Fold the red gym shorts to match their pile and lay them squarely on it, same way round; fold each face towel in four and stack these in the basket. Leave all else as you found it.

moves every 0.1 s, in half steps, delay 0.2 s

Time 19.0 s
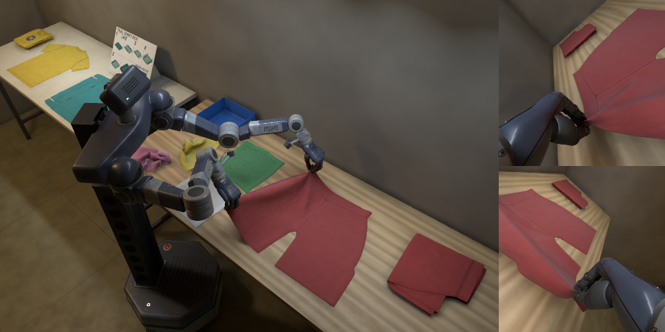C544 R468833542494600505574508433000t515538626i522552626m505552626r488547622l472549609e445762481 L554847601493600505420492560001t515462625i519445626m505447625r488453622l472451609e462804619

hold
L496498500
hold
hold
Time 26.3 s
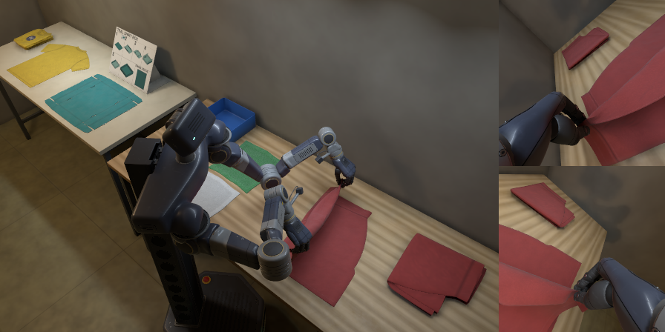C544 R532830484493600506574509434000t515538626i522552626m505552626r488547622l472549609e508762423 L583845575493600505420492560001t515462625i519445626m505447625r488453622l472451609e505832574

L482500516 B510493500
L483498514 B509493501
L484496512 B508494500
L484498512 B508495500
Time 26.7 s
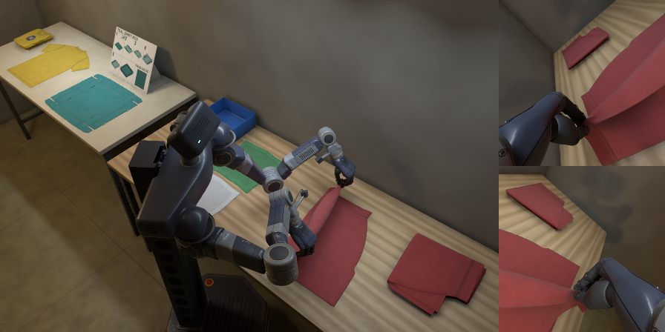C544 R536830481493600506574509434000t515538626i522552626m505552626r488547622l472549609e512762420 L583846576493600505420492560001t515462625i519445626m505447625r488453622l472451609e507833572

L484498512 B507495500
L488500512 B506496500
L489498510 B505496500
L490498509 B505497500
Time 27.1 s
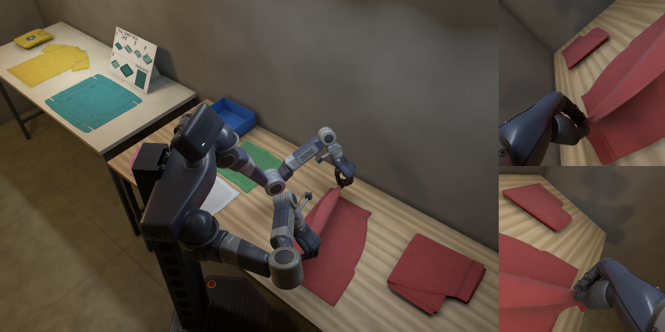C544 R539830478493600506574509434000t515538626i522552626m505552626r488547622l472549609e515762417 L583845576493600505420492560001t515462625i519445626m505447625r488453622l472451609e508834570

L491498505 B504497500
L494498504 B503498500
L494498504 B502499500
hold
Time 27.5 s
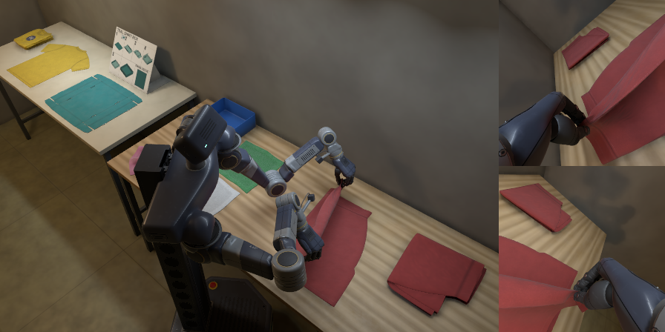C544 R541830477493600506574509434000t515538626i522552626m505552626r488547622l472549609e517762416 L583845575493600505420492560001t515462625i519445626m505447625r488453622l472451609e509835569

hold
hold
hold
hold
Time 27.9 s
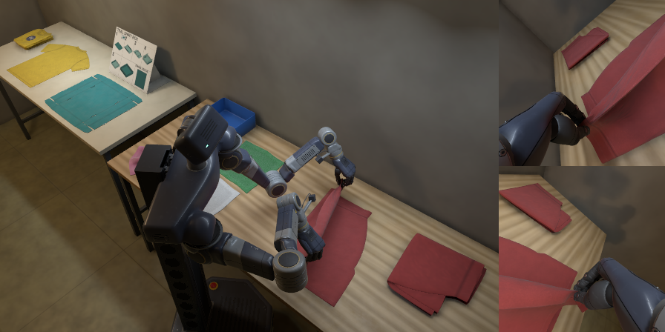C544 R541830477493600506574509434000t515538626i522552626m505552626r488547622l472549609e517762416 L583845576493600505420492560001t515462625i519445626m505447625r488453622l472451609e509835569

L498498499
R499500497 L499498497
R502506495502500501500 L503502493501500503500
R506512492505500504500 L509506489505500504500
R508518486506500507500 L514506484505500504500
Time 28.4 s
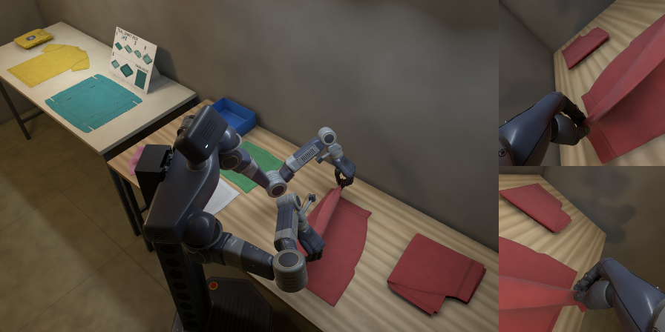C544 R542831476493600506574509434000t515538626i522552626m505552626r488547622l472549609e517762415 L584846575492600505420491559001t515462625i519445626m505447625r488453622l472451609e510835569

R509520484506500507500 L514508482504500506500
R511524485507500508500 L515512481506500507500
R514526484507500508500 L518512480507502508500
R514528484509500509500 L519514478507502508500
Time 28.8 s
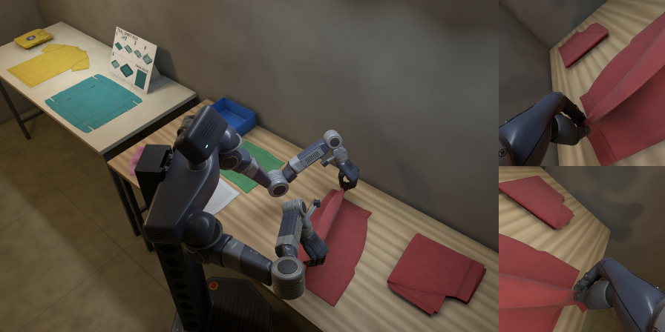C544 R544836474487599511574517434000t515538626i522552626m505552626r488547622l472549609e515766411 L587848572487599509421484559001t515462625i519445626m505447625r488453622l472451609e512833568

R514532482509500509500e488518482 L519516478507500508500
R514534482509500509500 L519518478507500508500
R517534481509502510500 L519520478507500508500
R517538481510502511500 L521520479507500510500
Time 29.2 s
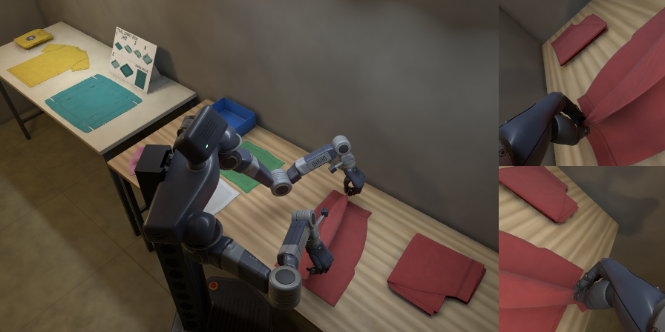C544 R548843470481597518572526436000t515538626i522552626m505552626r488547622l472549609e512771406 L592852567481597515423476558001t515462625i519445626m505447625r488453622l472451609e516830566

R517538481510500511500 L521520479507500510500
R514538482510500511500 L518520480509500510500
R514538482512500512500 L518522480509500510500
R514538484512500512500e494526495 L517524481507500508500
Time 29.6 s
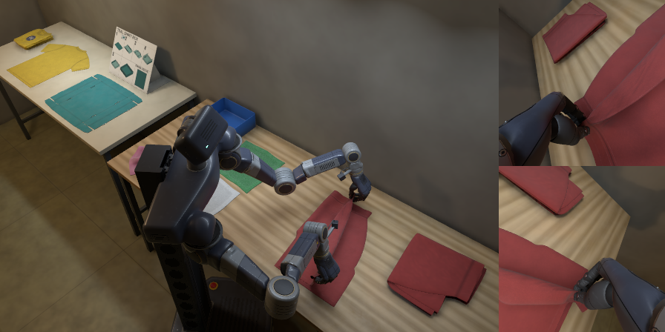C544 R552852467472593525569538438000t515538626i522552626m505552626r488547622l472549609e510778403 L596857563473594520425466557001t515462625i519445626m505447625r488453622l472451609e521826564

R515536485511500509500 L514524482507500508500
R513534486509500509500 L513522486507500508500
R510534487509500510500 L512520488507500508500
R509530489507500508500 L512518488506500507500
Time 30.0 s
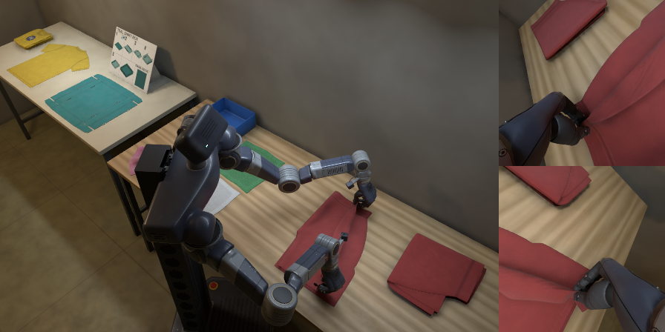C544 R555860464464587533565549442000t515538626i522552626m505552626r488547622l472549609e508784402 L600863559466590526428457554001t515462625i519445626m505447625r488453622l472451609e525820562

R509526491507500508500 L509516489504500506500
R508522493506500507500 L506514492504500506500
R504516495505500504500 L502510495503500503500
R501508498 L499504497502500501500
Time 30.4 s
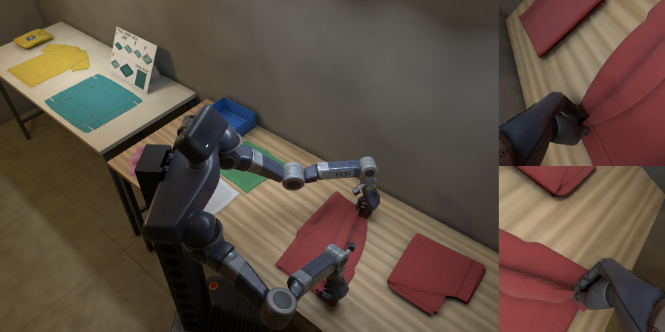C544 R557866462458583538561556445000t515538626i522552626m505552626r488547622l472549609e508789403 L602867557461587529431451553001t515462625i519445626m505447625r488453622l472451609e529813560

L498500499
hold
hold
R498498499
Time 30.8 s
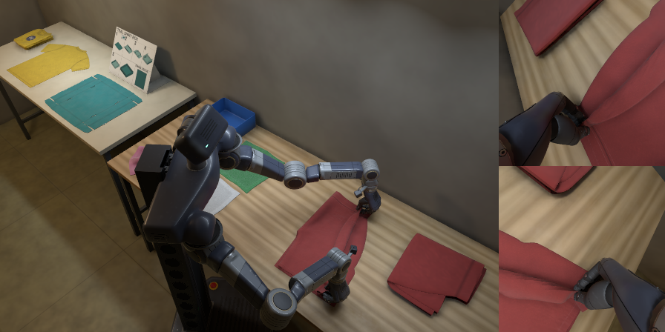C544 R558868462457582538561557445000t515538626i522552626m505552626r488547622l472549609e508790403 L603867557460587530431450552001t515462625i519445626m505447625r488453622l472451609e530812559

hold
R499498497 L499498497
L500498496
R499498497 L500498496
L499498497
hold
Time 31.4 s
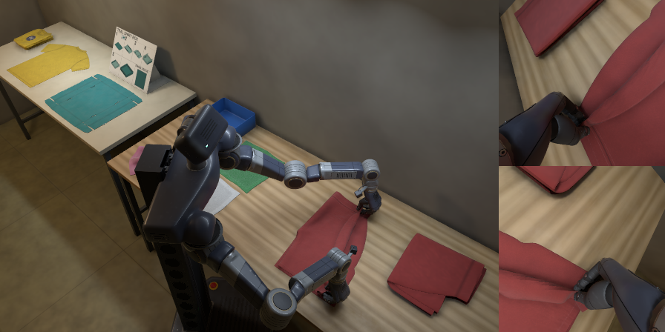C544 R558867461457582538561557445000t515538626i522552626m505552626r488547622l472549609e508790402 L603868556460587530431450552001t515462625i519445626m505447625r488453622l472451609e531811559

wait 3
Rt504534484i497482492m499491496r500501500l500501501 Lt504468485i501520492m500508496r500499500l500499501
R498496499t502518492i498498499m499502498r499511501l497508502 L497496501t502484493i502507497m499497499r499489501l498490502
Rt501491499i499516501m499517501r499523502l498524502 L497494501t500509499i503487500m499483500r499479501l498477502
R497494501t502477500i500527499m501522500r500529501l501531499 L496494500t500525500i503477499m500478501r500473500l500470500
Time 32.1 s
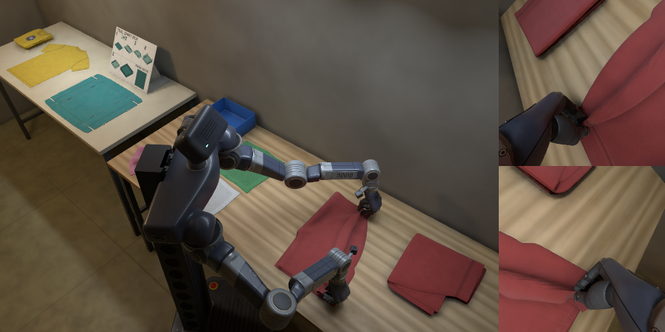C544 R558867461457582538561557445000t514539625i521552626m504552626r488548622l472550610e507790402 L604867556460587530431450552001t514462625i516445626m504447625r488452622l472451610e531811559

R497492501t501469500i500526498m501525499r501520499 L496494500t499529500i501479499m501482500l502480499
R498492499t500479500i500517498m500515499r501508498 L496494500t500520500i501484499m500486500r501490499l502491499
R498494499t500492499i500505499m500507499r500506498l501504499 L497492501t500507499r500492499l501494499
R497494501m500501500e505492502 L497494501t501500500i501497500m500496500
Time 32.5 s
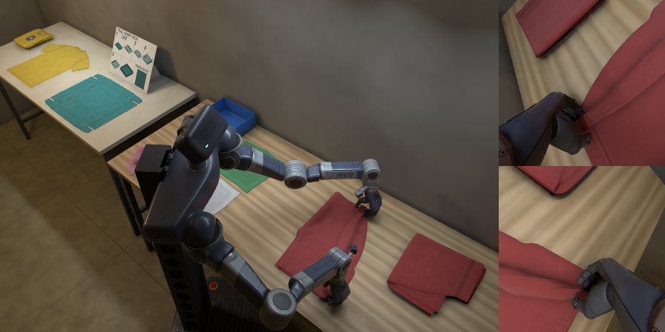C544 R558866461457582538561557445046t515517625i521578626m504577625r487576623l472580609e507789402 L604867556460587530431450552045t515485625i520424626m504425626r487425622l472422610e531811559

R499494502l500501500 L496494500t500499500m500499500
R499494502 L496494500i500501500
R498494499 L497494501
hold
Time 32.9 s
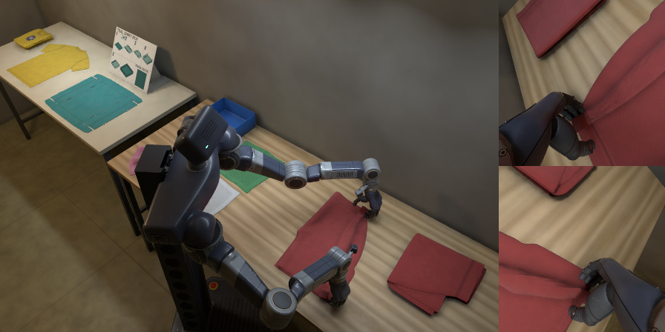C544 R558865461457582538561557445053t515513624i521581625m504581625r487580621l472583609e508788402 L603865556460587530431450552053t515487624i521419625m504420625r487419622l472417610e531812559

R497496501
hold
hold
hold
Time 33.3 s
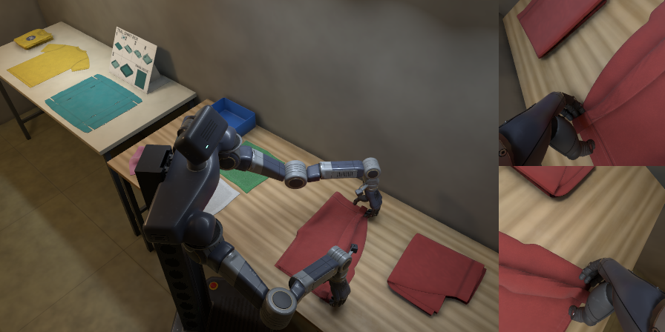C544 R558864461457582538561557445053t515513624i521581625m504581625r487581621l472583609e508788402 L604865556460587530431450552052t515487624i521420625m504420625r487419622l472417610e531812559

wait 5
R498478499496500494500 L496482500495500496500
R499454497490500489500 L494464499493500490500
R498444499485498485500 L491456500490500487500
R497444501484496482500e504454500 L491452500488500484500
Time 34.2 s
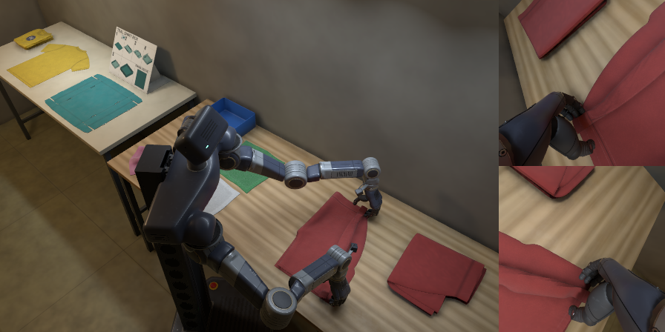C544 R558861461460584537563554444053t515513624i521581625m504581625r487581621l472583609e508785401 L604863556462588528430453553052t515487624i521420625m504420625r487419622l472417610e529814560

R498448504486490478500e503452499 L488452501487494481500
R498454505484484477500 L483454499487488481500
R495458506484482477500 L473456501488488482500
R494462508486482478500 L466458502488488482500
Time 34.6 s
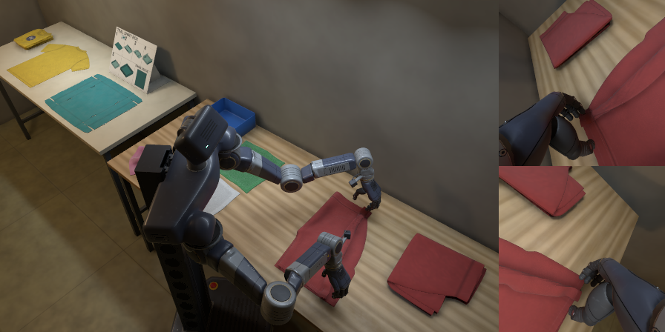C544 R558850461472593524573537442053t515513624i521581625m504581625r487581621l472583609e508774401 L602853555474595519423468555052t515487624i521420625m504420625r487419622l472417610e524822561

R494472508485482480500 L461464500488488484500
R495480511487484481500 L459472499489488486500
R495488511489488484500 L464480502492490488500
R494494508492490488500 L469486501493492490500
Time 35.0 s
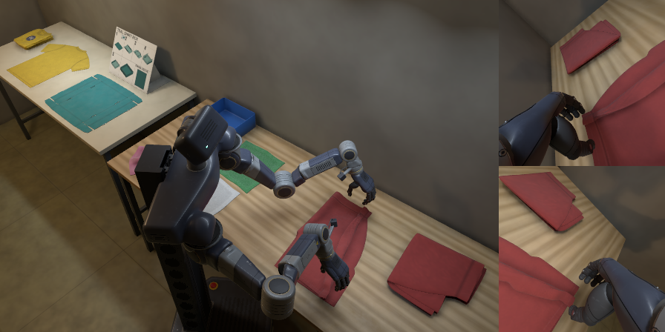C544 R558843462485598510585517450053t515513624i521581625m504581625r487581621l472583609e508769402 L595844555487599508414484549052t515487624i521420625m504420625r487419622l472417610e516831561

R496498505496494494500 L482492501
L494496499
hold
hold
